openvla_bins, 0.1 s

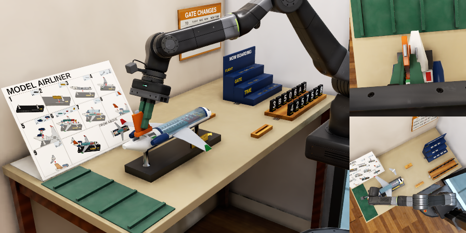R -91 21 1155, -23 97 4, -77 -20 61, 6. Base. Camera 596, -4 -93 -36

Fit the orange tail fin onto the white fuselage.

123 128 128 128 128 128 0 128 128 128
